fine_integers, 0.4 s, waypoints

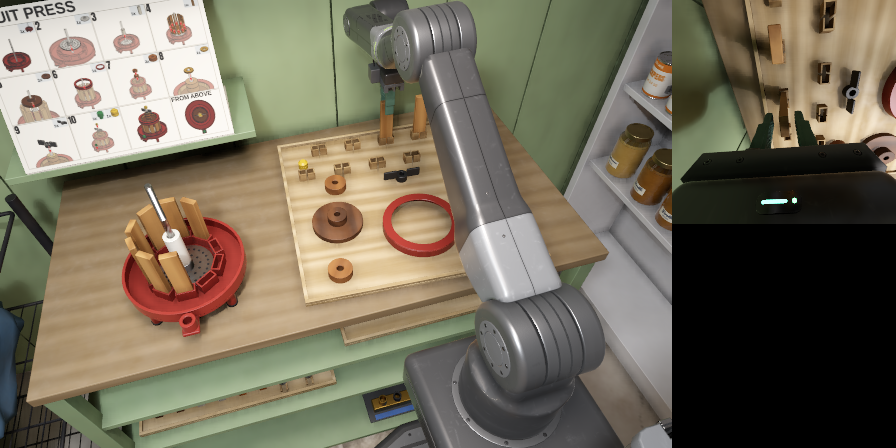R 783 -61 125, 0 0 -100, -100 8 0, 30. Base. Camera -163 300 833, 64 -14 -75, -27 -96 -5
78331,-6102,12521,21293,-23052,48,2976,0,0,0

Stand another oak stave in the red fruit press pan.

78315,-5985,12447,21292,-23051,48,0,5,0,3
